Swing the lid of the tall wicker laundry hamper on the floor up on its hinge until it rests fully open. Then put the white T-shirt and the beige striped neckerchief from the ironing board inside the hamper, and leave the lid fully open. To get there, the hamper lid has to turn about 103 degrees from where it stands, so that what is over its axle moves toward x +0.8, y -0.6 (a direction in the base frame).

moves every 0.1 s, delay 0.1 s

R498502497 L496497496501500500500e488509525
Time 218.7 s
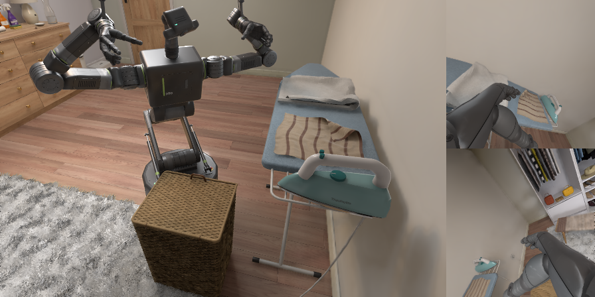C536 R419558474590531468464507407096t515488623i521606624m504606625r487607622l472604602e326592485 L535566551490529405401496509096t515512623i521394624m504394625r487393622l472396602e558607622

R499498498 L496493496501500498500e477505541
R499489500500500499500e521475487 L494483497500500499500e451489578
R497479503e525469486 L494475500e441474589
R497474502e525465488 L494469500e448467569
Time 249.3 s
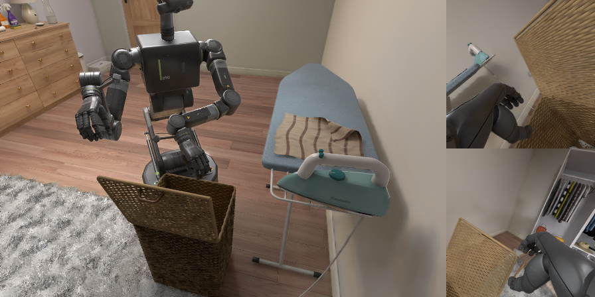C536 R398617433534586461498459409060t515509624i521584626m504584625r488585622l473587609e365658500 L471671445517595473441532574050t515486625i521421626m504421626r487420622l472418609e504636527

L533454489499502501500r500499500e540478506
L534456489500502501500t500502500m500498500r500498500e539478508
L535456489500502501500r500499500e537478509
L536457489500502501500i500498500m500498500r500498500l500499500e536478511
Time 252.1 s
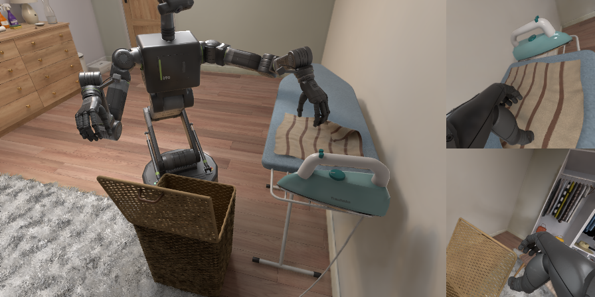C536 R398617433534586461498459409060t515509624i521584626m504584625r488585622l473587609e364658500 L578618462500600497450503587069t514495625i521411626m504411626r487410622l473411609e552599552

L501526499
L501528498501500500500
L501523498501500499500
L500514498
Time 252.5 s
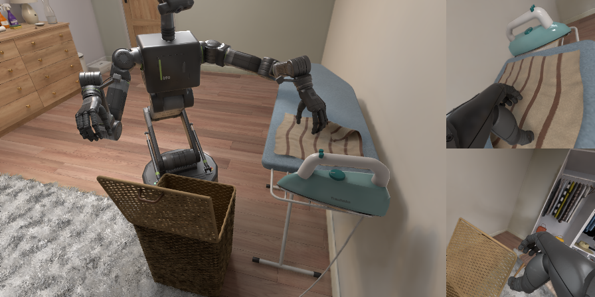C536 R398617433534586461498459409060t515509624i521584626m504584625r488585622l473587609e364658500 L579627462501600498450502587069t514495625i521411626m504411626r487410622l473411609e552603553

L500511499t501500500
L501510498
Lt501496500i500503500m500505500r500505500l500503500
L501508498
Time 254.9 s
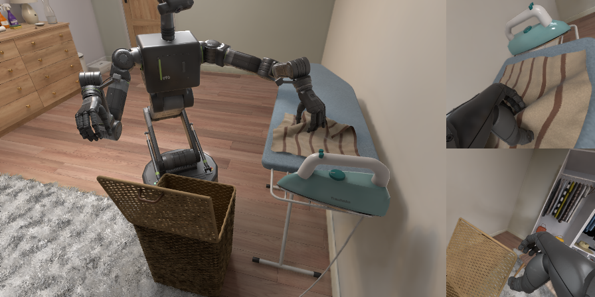C536 R398617433534586461498459409060t515509624i521584626m504584625r488585622l473587609e364658500 L579627462501600499450502587044t514495624i521433625m504437626r487445622l472409609e552604553

Lm500506500r500506499
Lm500506500r500505499
Lm500506500
Lm500506500
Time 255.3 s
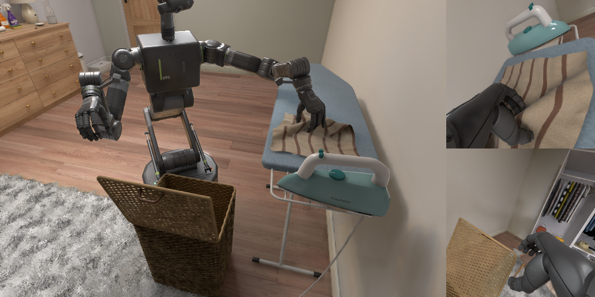C536 R398617433534586461498459409060t515509624i521584626m504584625r488585622l473587609e364658500 L578627462501600498450502587040t514494624i521433625m504445626r487453621l472409609e552604553

Lm500506500
Lm500506499
Lt501497500m500504500r500498501
Lt501481499i499508498m500503498r500494500l500501500
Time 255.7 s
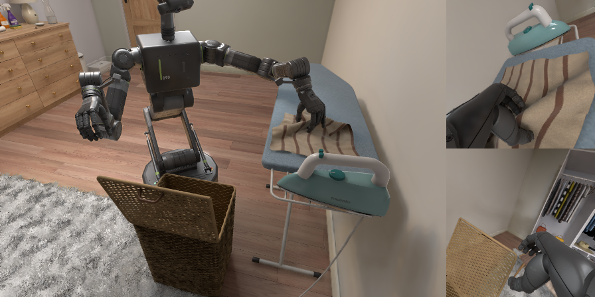C536 R398617433534586461498459409060t515509624i521584626m504584625r488585622l473587609e364658500 L578627462501600499450502587037t514494624i521433625m504451625r488453621l472409609e552604553

Lt503464494i499517495m500507496r500496500
L501507497t504452487i499522492m501511494r500499500l500503501
Lt504460486i499519493m501511495r500504500l500503501
Li499514496m501507497
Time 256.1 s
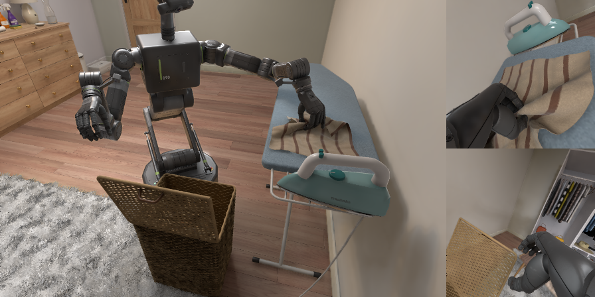C536 R398617433534586461498459409060t515509624i521584626m504584625r488585622l473587609e364658500 L579628462501600499450502587000t517464620i519450621m504457622r488450621l472412610e552604553

Lt502477490i500514495
Lt502475488i500516494m501507496
Lt502473487i498517492
Li498518492
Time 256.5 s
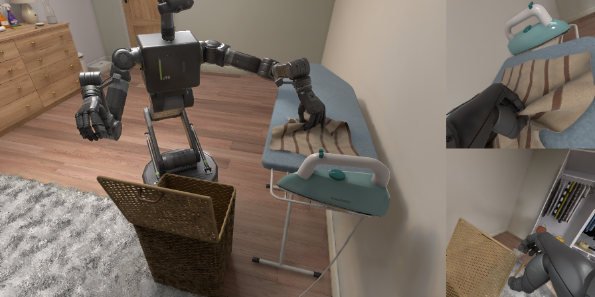C536 R398617433534586461498459409060t515509624i521584626m504584625r488585622l473587609e364658500 L578628462501600498450502587000t517464621i520451623m504459622r488453621l472414610e552604553

Lt502472486
L501503498t502471486i499519491
L501495498
L500485497i498520490
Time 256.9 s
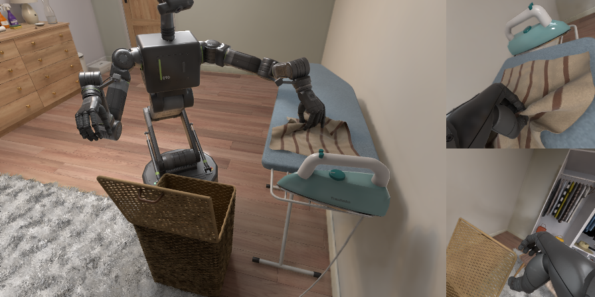C536 R398617433534586461498459409060t515509624i521584626m504584625r488585622l473587609e364658500 L579627462501600499450502587000t518464621i520451625m504459622r488453621l472414610e552604553

L494473496499500500500t502471485i498521489
L487465497t502471485i498522489
L480458496497501501500
L474453495496502501500
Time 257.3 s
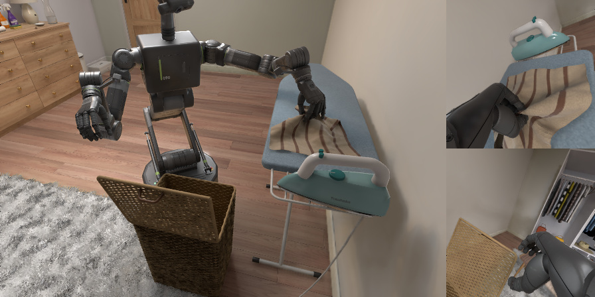C536 R398617433534586461498459409060t515509624i521584626m504584625r488585622l473587609e364658500 L574613462501600496450504587000t518463621i521451625m504459622r488453621l472414610e552598551

L470451494496502501500
L468452494496502501500t502471485
L464457493496502501500e503483505
L458463492495502501500
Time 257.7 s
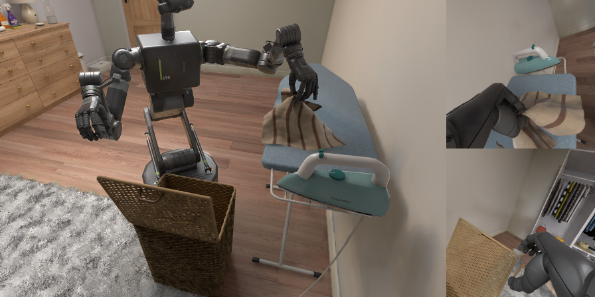C536 R398617433534586461498459409060t515509624i521584626m504584625r488585622l473587609e364658500 L563595460500600491453508588000t518463621i521451625m504459622r488453621l472414610e550593548

L451471492495502501500
L445480491495502501500
L443490491495502501500
L442498490496501501500
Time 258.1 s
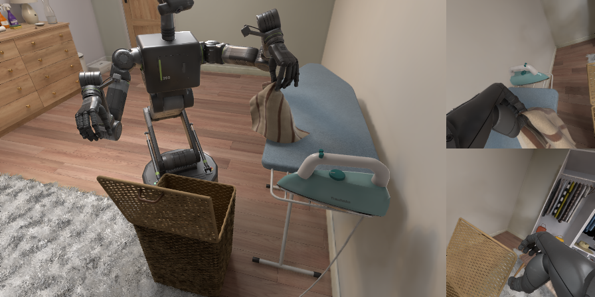C536 R398617433534586461498459409060t515509624i521584626m504584625r488585622l473587609e364658500 L540584457499598483455515588000t518463621i521450625m504459622r488453621l472414610e545588542

L442505490496501501500e499505499
L442509490496502501500
L443512491496502501500
L442514491497502501500
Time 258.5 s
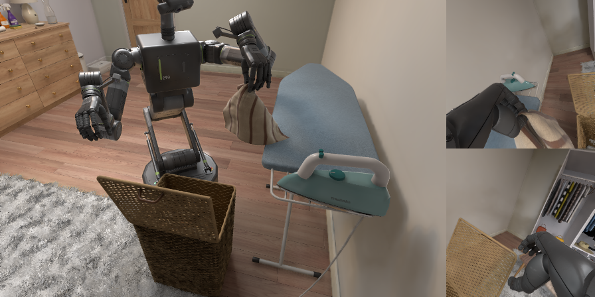C536 R398617433534585461498459409060t515509624i521584626m504584625r488585622l473587609e364658500 L519585454498597477456520588000t518463621i521450625m504459622r488453621l472414610e542589538

L442515490497502501500
L442517490496502501500
L444520491495502501500e491510492
L446524491495502501500
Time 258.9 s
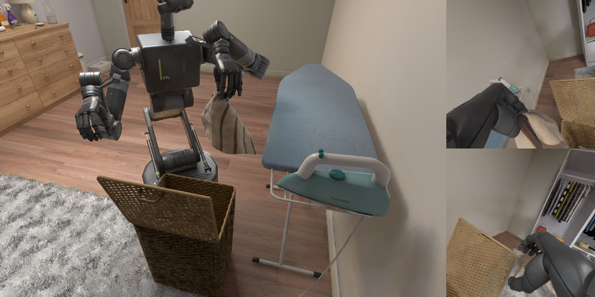C536 R398617433534586461498459409060t515509624i521584626m504584625r488585622l473587609e364658500 L493592451496596471459525588000t518463621i521450625m504459622r488453621l472414610e532594529

L449530491495502501500
L451535492495502501500
L457541493497502500500
L461547493499503500500e493523499
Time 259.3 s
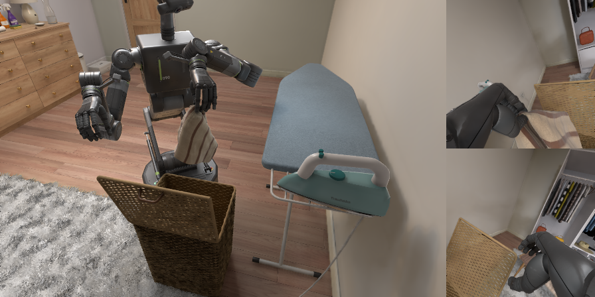C536 R398617433534586461498459409060t515509624i521584626m504584625r488585622l473587609e365658500 L473606448495594465461530587000t518463621i521450625m504459622r488453621l472414610e523602523

L468552493501503499500e496523501
L475555494502503498500e498524504
L482558495503503498500e501527507
L487559496503503498500e504527510
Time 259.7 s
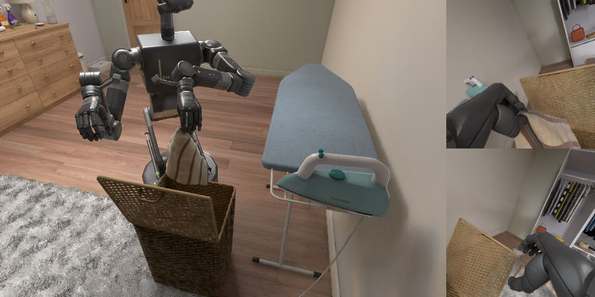C536 R398617433534586461498459409060t515509624i521584626m504584625r488585622l473587609e365658500 L462627446496594467465529589000t518463621i521450625m504459622r488453621l472414610e518612522

L492560496503503499500e507528512
L496560497503503499500e509527514
L499561497503503498500e509526515
L500561497502503498500e508525515
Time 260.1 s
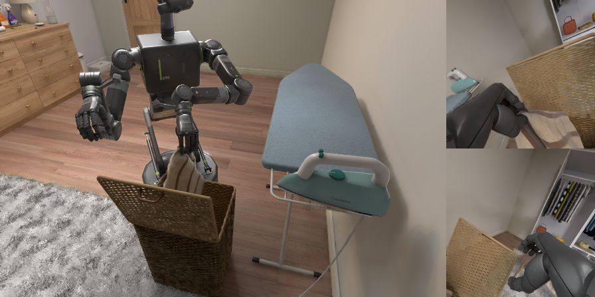C536 R398617433534586461498459409060t515509624i521584626m504584625r488585622l473587609e365658500 L461651446497596472469526592000t518463621i521450625m504459622r488453621l472414610e517623525

L499561498502503498500e507524515
L499562498502502498500e505524515
L499562498502502498500e502523515
L499562498503503499500e501522514
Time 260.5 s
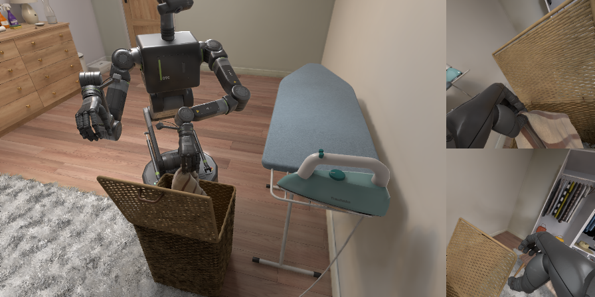C536 R398617433534586461498459409060t515509624i521584626m504584625r488585622l473587609e365658500 L461676446498597474473524593000t518463621i521450625m504458622r488453621l472414610e514633529

L499561497503503499500e499521513
L499562497502503498500e496521513
L499562497502503498500e493520512
L500561498502502498500e491519511
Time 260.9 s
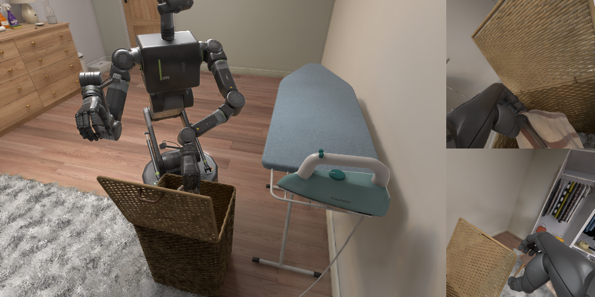C536 R398617433534586461498459409060t515509624i521584626m504584625r488585622l473587609e365658500 L460700446499598478478521595000t518463621i521450625m504458622r488453621l472414610e508641532

L499561498502502498500e487519510
L499562498503503498500e483518509
L499563497503503498500e477517508
L499559495502502498500e470514505
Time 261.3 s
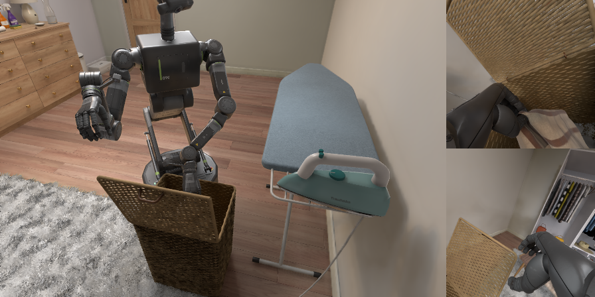C536 R398617433534586461498459409060t515509624i521584626m504584625r488585622l473587609e365658500 L461721446501598481481519596000t518462621i521450625m504458622r488453621l472414610e499646533

L498539495501501499500e483505501
L499518496e502496497
Le516491495
Le517490493
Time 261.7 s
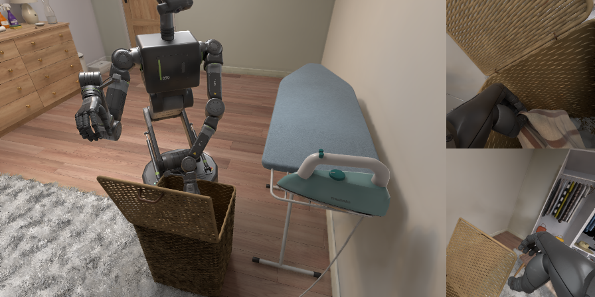C536 R398617433534586461498459409060t515509624i521584626m504584625r488585622l473587609e365658500 L460733446502598482483518597000t518462621i521450625m504458622r488453621l472414610e487647532

Le517489492
Le516489492
L499512496t502475488i498519490m501502498r500498501l500501500
L499525494501501499500t499491497i500502498m499488502r499488502l500504500
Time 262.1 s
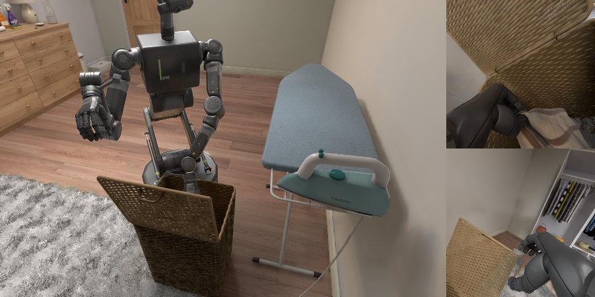C536 R398617433534586461498459409060t515509624i521584626m504584625r488585622l473587609e365658500 L461734446502598482483518597000t518462621i521450625m504458623r488452621l472414610e485645529

L498529494t498511502i500484500m499473504r499476502l500505500
L498520494t497520503i500480500m499472503r499478500l500505499
L499510493t498522504i499480500m500482501r501490499
Lt499511502i500488500m501491499r501495499
